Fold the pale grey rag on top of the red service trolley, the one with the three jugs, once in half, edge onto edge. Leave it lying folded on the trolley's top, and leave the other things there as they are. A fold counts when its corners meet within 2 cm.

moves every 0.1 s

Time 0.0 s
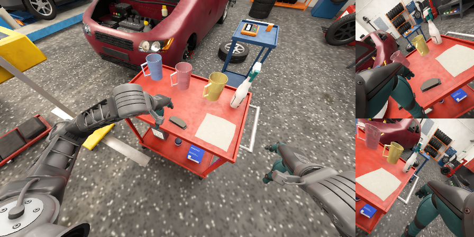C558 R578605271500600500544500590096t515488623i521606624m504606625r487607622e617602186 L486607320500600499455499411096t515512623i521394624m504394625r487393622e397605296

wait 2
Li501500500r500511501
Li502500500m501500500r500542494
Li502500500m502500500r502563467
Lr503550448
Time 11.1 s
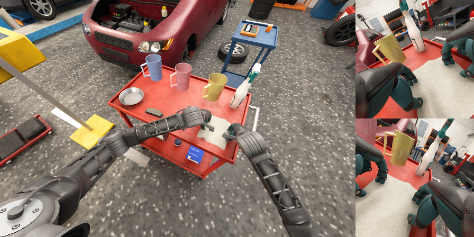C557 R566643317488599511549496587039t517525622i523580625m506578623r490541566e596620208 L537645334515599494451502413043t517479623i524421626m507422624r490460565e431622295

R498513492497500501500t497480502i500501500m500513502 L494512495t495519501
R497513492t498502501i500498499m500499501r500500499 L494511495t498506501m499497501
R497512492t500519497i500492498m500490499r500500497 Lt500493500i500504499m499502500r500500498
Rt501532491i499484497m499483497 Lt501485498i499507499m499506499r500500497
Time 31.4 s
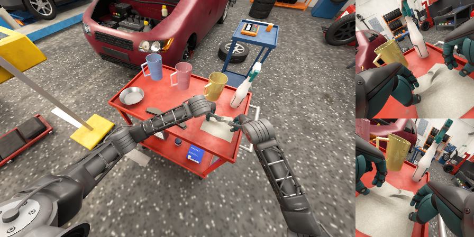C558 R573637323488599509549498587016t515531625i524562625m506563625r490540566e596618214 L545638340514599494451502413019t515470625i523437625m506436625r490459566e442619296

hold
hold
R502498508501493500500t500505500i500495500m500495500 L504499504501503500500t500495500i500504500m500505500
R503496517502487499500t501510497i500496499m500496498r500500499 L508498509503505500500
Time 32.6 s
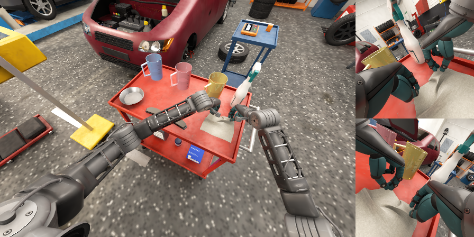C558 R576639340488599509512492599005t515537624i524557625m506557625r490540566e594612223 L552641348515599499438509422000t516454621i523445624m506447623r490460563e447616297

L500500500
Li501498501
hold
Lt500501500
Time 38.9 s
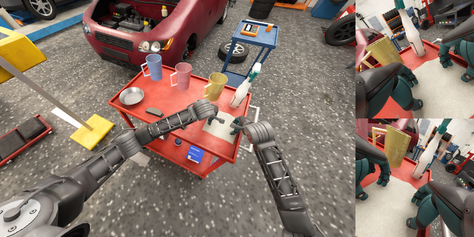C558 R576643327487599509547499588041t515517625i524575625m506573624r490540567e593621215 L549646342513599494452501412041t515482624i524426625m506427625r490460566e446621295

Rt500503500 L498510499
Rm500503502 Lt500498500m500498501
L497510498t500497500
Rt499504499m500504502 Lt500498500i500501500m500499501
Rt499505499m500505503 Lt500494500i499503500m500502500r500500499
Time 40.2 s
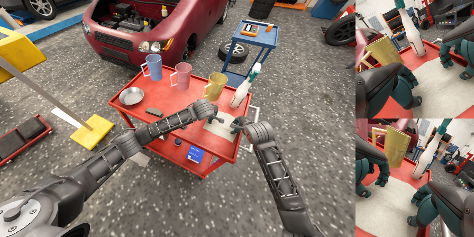C558 R577643325487599509547498588032t515523624i524571626m506570624r490540567e594621213 L550646340514599493452501412023t516472623i523433624m506434623r490459561e447621293

R499510496499500500500t500504500i500494500m500497501 L497510497t503468487i498517495m499516495r500499498
Rm500497501 Lt503476489i498515495m499512496r500499497
R499511495i500494500m500497501 L497509497t502481491i498514495m500510497
Rt499504500i499494500m500496501 L497510497500500501500t502480490i498515495m500510497r500499498
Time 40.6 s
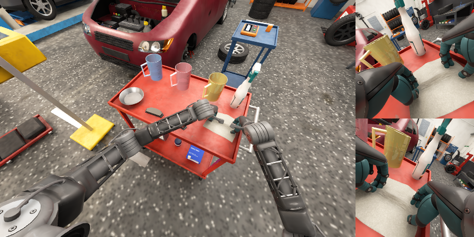C558 R577643325487599510547497588027t516525624i524566626m506567625r490540567e594621212 L550646340514599493452501412000t517456619i523440623m505444621r490458558e447621293

R499511495499500500500t499505500i499493500m500496501 Li498516495m500510497r500499498
Rt499500500i500493500m500496501 L497511496t502478489i498517494m499511496
R499512495500501500500i500493500m500496501 L497512496499499500500i498518494m499512496
Ri500495499m500496501 L496512496t503476488m500512495
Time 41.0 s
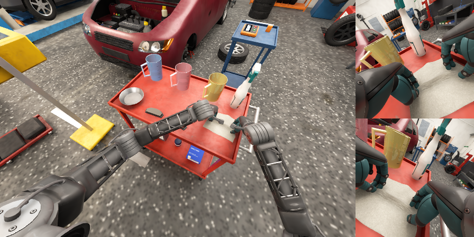C558 R576643327488599511547496588021t517524625i524559627m507562625r490540567e594622213 L549647342515599495452502412000t517457620i523441624m505446621r490457556e446622294

Rm500496501 L495512496499500501500i497518493
Rm500496500 Lt502474487i496519492m500512495
Rt499509498i499494498m499498499r500500499 L497512496499500502500
Rt500524493i497487495m499492496r500500497 L496512496i496520492
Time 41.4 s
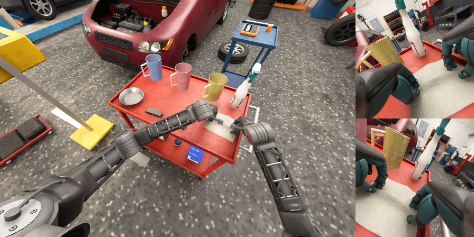C557 R575642327488599511548496588017t517525624i524556625m507557624r490540566e592621213 L548645342515599495452503412000t519457621i523442625m509448622r490457556e444621294

Rt502536486i496482492m499487493
R498510495t502533485i496484492m499488494r500500497 Lt501476488i498518493m497510496
Ri497483493m499489495r500500497 Lt501477489i499516494
Ri495483493m499489495r500500497 Lt500479491i499514495m497508497
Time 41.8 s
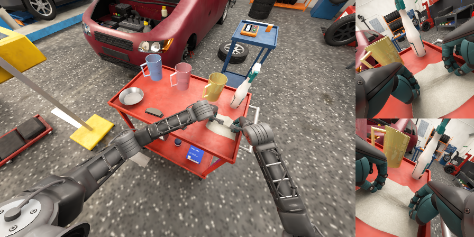C558 R579645324488599511549496587000t518537622i525551624m505552621r490540563e595623210 L552648339515599495451503413000t518458622i523445625m508448622r490457556e448623292

Rt502530486m500488495r500500497 Lt499482493i498511496m497507498
Ri496481492m500488494r500500497 Lt499485494i498510496m498506498
Rt502528488i495482493m500489495 Lt499488495i499508497m499505499
Rt502525490i496484494m501490496r500501497 Lt499491497i499507498m500503500
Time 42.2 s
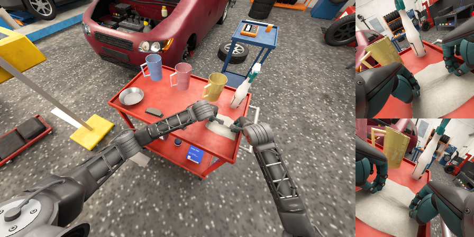C557 R575643327487599512548496588000t517536623i523550625m503550622r490540559e591621213 L548645342515599495452503412000t518458622i523446625m506449622r490457556e444621294

Rt501524491m503492497 Lt499492497i499506498
Rt501519494i498487495m503494498 Lt499493498i499505498m500502500
Rt500513496i502489496m502496499r500501499 Lt498494498i499504498m500501500
Rt498509498i502491497m500498500 Lt498495499i499504499
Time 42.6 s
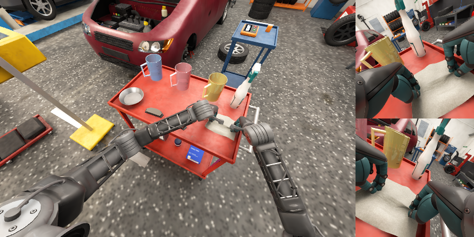C558 R576644327488599511548496588000t519535624i524549625m506549623r490542556e593622213 L549646342515599495452503412000t518459623i523446625m506449623r490457556e445622294

Rt497508498i498494497m500499500r500502499
Rt497507499m500500501r500501500
Rt497505499i499495498r500500501
Rt497504499i499496499m500501501r500499503 Lt498498499i500504499m500500501
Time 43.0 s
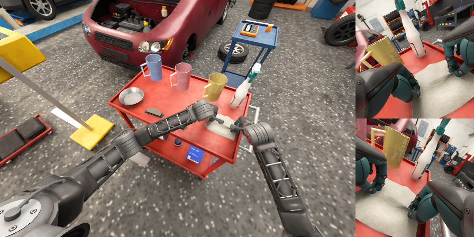C557 R575642327488599511548496588000t519534624i524549625m506549623r490543556e591621213 L548645342515599495452503412000t518459623i523446625m506449623r490457556e444621294

R498510495t497505499r500499504 Lr500501502
R497507495497500499500t497510498i498494498m500499500r500499502 L495510496t498493498i499506498m500502500r500501501
R496503494t497512496i497493497m500497499r500500499 L495506495499499503500
R496498495499500499500i497492497 L496501494500499502500
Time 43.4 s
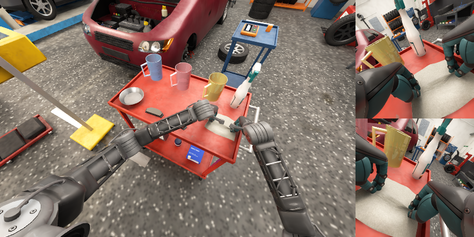C558 R577643324488599509548498588000t518534624i524548625m506550624r490542558e594621212 L550645340513599495452502412000t518459624i523448625m506448624r490458557e447621293

R497493496501500499500t498512496r500501498 L497496495502500500500t498492497m500503499r500499499
R500485500504500497500r500501498 L499488499504500498500t498491497i499504499m500504499
R501479503507500496500 L501479502507500496500t499494498i500502499
R502476505510499495500 L502475504510500494500t498497499i500501500m500502500
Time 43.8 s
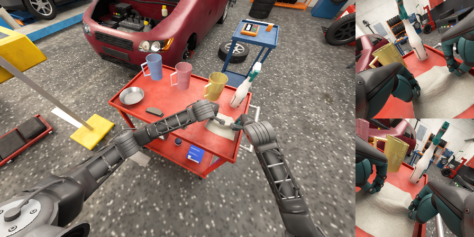C558 R577636325493598516548489587000t517533624i524547625m506550624r490543556e595620212 L550639340517598502453510413000t517459624i523449625m507449624r490457556e446621293

R502475505511499494500 L503476504511500494500t498498499r500501501
R502477504511500494500 L503478504511500494500t498497499r500501502
R503479506511500494500 L504479505511500494500
R503483506510500494500 L503483506510500494500r500501502
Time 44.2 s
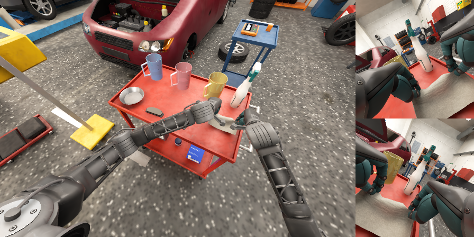C558 R579626328501595532545471584000t517533624i524547625m506550624r490543556e597620211 L552630343526595518454528416000t517460624i523449625m507449624r490458558e444621294

R502487505508500495500 L503487505508500495500
R501493503505500497500 L501493503505500497500
hold
R500500500 L500500501
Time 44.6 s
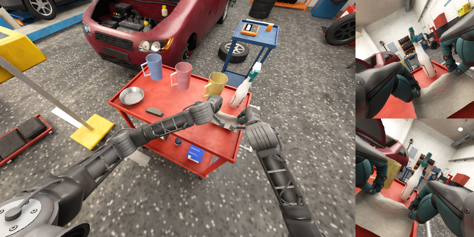C558 R579623329505593538544464582000t517533624i524547625m506550624r490543556e597620210 L552627344529593524455535418000t517460624i523449625m507449624r490458559e443621294

hold
hold
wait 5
Rt499511497i498495498m500497499 Lt498497499r500500501
Rt498509498i499496498m500498499
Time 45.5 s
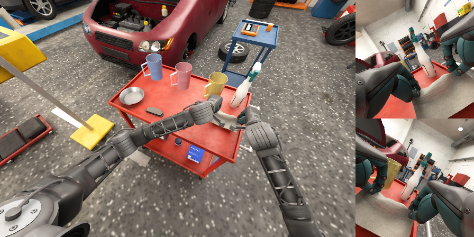C558 R579623329505593537544464582000t517533624i524547625m506550625r490543556e597620210 L552627344529593524455535418000t517460624i523449625m507449624r490458559e443621294

Rt498507498r500500501
Ri499497499m500499499
Rt499507499r500499502
Rt499506499m500499500r500499503
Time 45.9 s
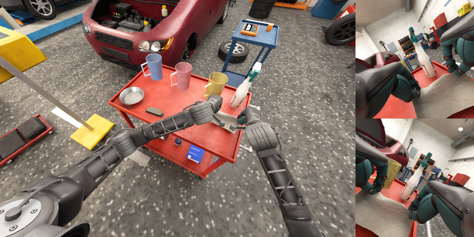C558 R579623329505593538544464582000t516533625i524547625m506551625r490542558e597620210 L552627344529593524455535418000t517460624i523449625m507449624r490458560e443621294

Ri500498500r500499503 Lt498498499r500500501
hold
Rr500499502 Li500501499
Lm499500500
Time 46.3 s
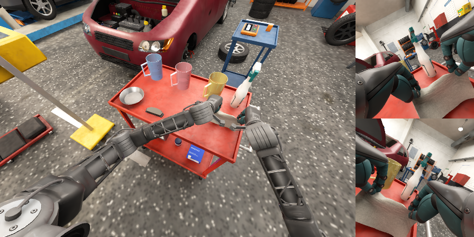C558 R579623329505593538544464582000t516533625i524546624m506551625r490541561e597620210 L552627344529593524455535418000t517460624i524449625m507449624r490458561e443621294

Lt498498500r500501501
Li500501500
hold
Rr500500501 Lm501500500
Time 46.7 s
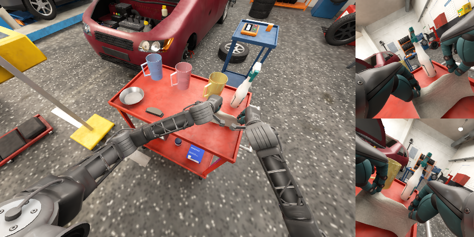C558 R579623329505593538544464582000t516533625i524546624m506551625r490541561e597620210 L552627344529593524455535418000t517460624i524448625m506449625r490459562e443621294

hold
hold
Lm500501500
hold
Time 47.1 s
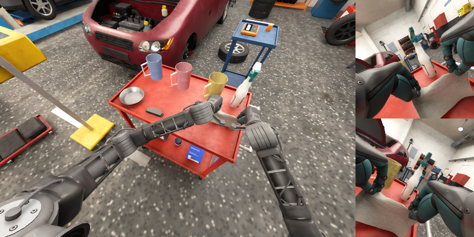C558 R579623329505593538544464582000t516533625i524546624m506551625r490541562e597620210 L552627344529593524455535418000t517460624i524448625m506448625r490459562e443621294

hold
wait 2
Lr500500501
hold
R500499500502500500500 L500499500501500499500
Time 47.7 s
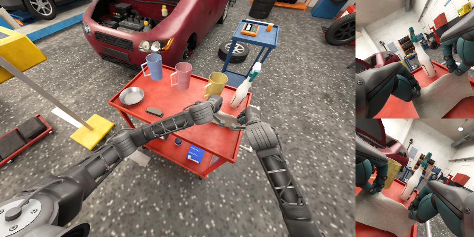C558 R579623329505592538544464582000t516533625i524546624m506551625r490541562e597620210 L552627344529593524455535418000t517460624i524448625m506449625r490459562e443621294

R500496499506500498500i499499500 L499496499506500497500
R500494498510500495500 L498494499510501494500e487505498
R499493497512499494500 L497493498512501493500e485506497
R499493497512499494500 L497493498512500493500
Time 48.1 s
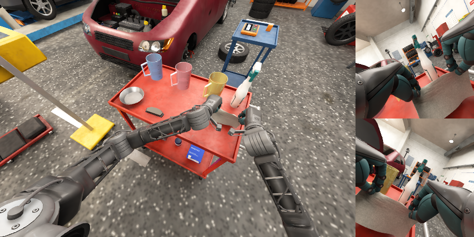C558 R579620329510586551541450576000t515534625i524547625m506551625r490541562e597622206 L552624344537586536458550424000t517460624i524448625m506449625r490459562e439623293

R500493498510500495500e502503489 L499493498510500494500
R501495499507500496500 L500495499507500496500
R501497500504500498500
hold
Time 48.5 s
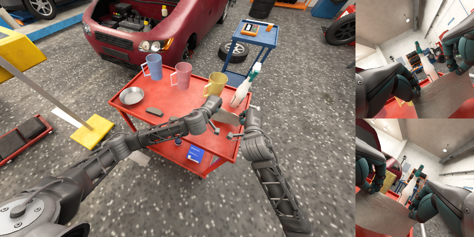C558 R580619329514580558539442571000t515534625i524548625m506551625r490541562e598623202 L552622344541580543461558429000t517460624i524448625m506449625r490459562e436625291

hold
hold
hold
hold
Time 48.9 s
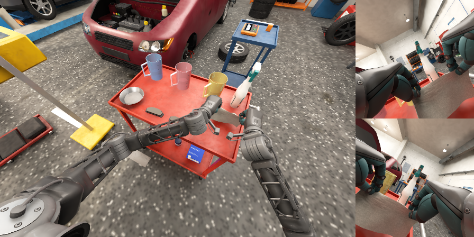C558 R580618329514580558539442571000t515534625i524548625m506551625r490541562e598624202 L552622344540581543461558429000t517460624i524448625m506449625r490459562e436625291

hold
hold
hold
hold
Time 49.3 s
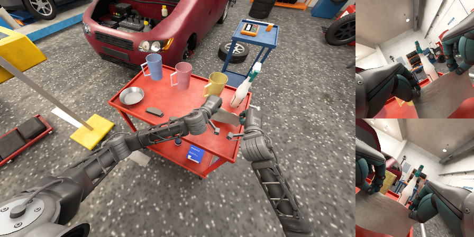C558 R580618329514580558539442571000t515534625i524548625m506551625r490541562e598624202 L552622344540581543461558429000t517460624i524448625m506449625r490459562e436625291

hold
hold
hold
hold
R498500497496500501500 L498498497497500502500
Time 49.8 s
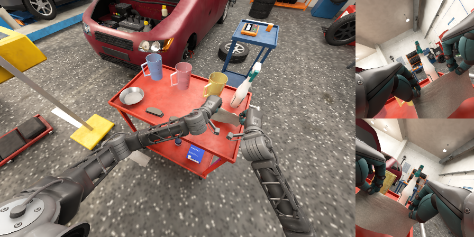C558 R579619329514581558539442571000t515534625i524548625m506551625r490541562e598624202 L552622344540581543461558428000t517460624i524448625m506449625r490459562e436625291

R495500493492500503500 L495496494493500504500
R493499491488501506500 L493495491489500506500
R492498489486501508500 L492497489486500507500
R492497488484500509500 L491497487484500509500
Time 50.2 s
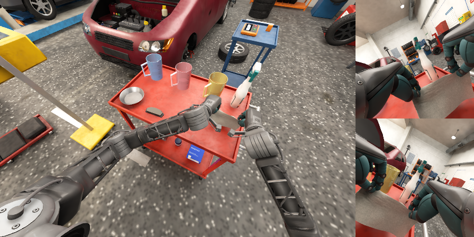C558 R576618324506590542544459580000t515534625i524548625m506551625r490541562e598621206 L548621339533590528457541420000t517460624i524448625m506449625r490459562e438623293

R492497486484500509500 L491498487483500509500
R491498486483500509500 L491498486483500509500
R490499487483501509500 L490500487484500510500e509490507
R490500487483501509500 L490500487484501510500
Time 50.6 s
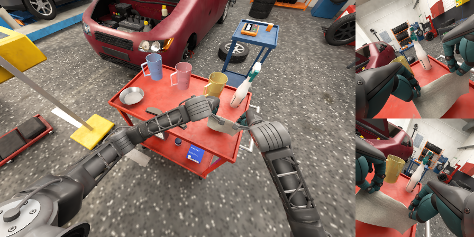C558 R572618317494598519548486587000t515534625i524548625m506551625r490541562e598618212 L544621333520598506453515413000t517460624i524448625m506449625r490459562e441619296

R491501487484500510500 L491501487483500509500
R491501487484500510500 L491502486483500509500
R491502487483500509500e497492514 L491503486484500510500
R491502487484500508500 L491502488485500509500
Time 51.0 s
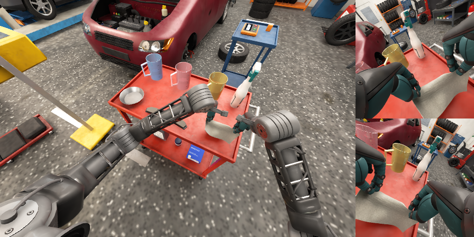C558 R567619310481598496547513587000t515534625i524548625m506551625r490541562e596616217 L539621326507598482453487413000t517460624i524449625m506449625r490459562e446617297

R492503488486500508500 L492502489486500508500
R493503490488500507500 L493503490488500507500
R495503492490500505500e500494506 L495502492490500506500
R497501496494500503500e503494503 L497501496
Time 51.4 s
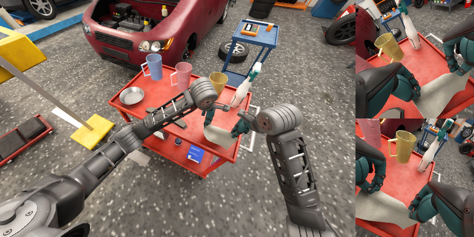C558 R564620306472594480545531583000t515534625i524547625m506551625r490541562e595614221 L536622321498594466455469417000t517460624i524449625m506449625r490459562e450615297

L499500499498500501500
hold
hold
hold
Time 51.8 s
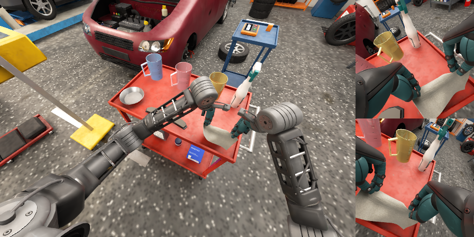C558 R564620306472594479545532583000t515534625i524548625m506551625r490541562e595613221 L536622321498594465455468417000t517460624i524449625m506449625r490459562e450615297

hold
hold
hold
hold
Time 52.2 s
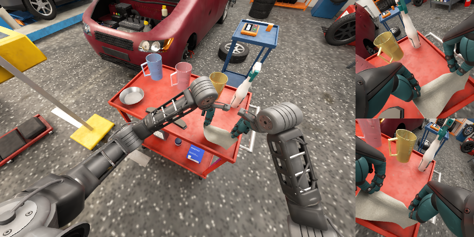C558 R564620306472594479545532583000t515534625i524547625m506551625r490541562e595613221 L536622321498594465455468417000t517460624i524449625m506449625r490459562e450615297

hold
hold
hold
hold
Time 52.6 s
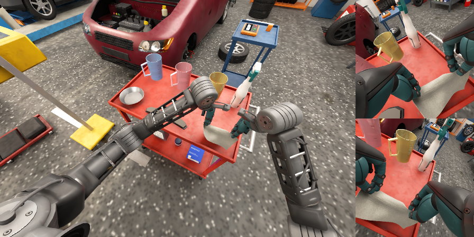C558 R564620306472594479545532583000t515534625i524547625m506551625r490541562e595613221 L536622321498594465455468417000t517460624i524449625m506449625r490459562e450615297

R503504504e504495500 L503504505
R506508509499501501500e507490501 L506508510499501500500
R509510515498501501500e504490504 L509510516498501501500e502490506
R512512519498500501500 L511512520498500501500e503485509
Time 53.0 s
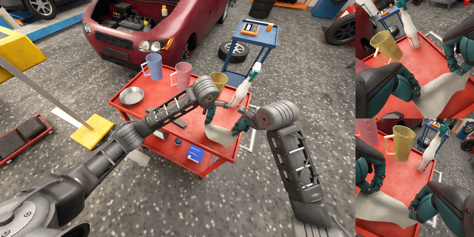C558 R566622309471593478546534582000t515534625i524548625m506551625r490541562e597610222 L538625325497593464454466418000t517460624i524449625m506449625r490459562e451613298

R512514523498500502500 L512513523498500501500e507486507
R513515524 L513515523498500501500e509485507
R513517523499500500500 L514516523e508484507
R513517522 L513517523e509487504
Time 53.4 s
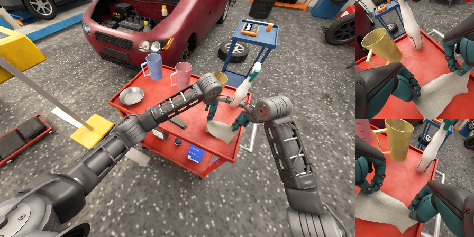C558 R572630320470592475545537581000t515534625i524547625m506551625r490541562e594608227 L544632336495592461455463419000t517460624i524449625m506449625r490459562e454607301

R511517520 L511517521
R511517518 L510516519
R510515516 L510515516
R508512514 L508512514
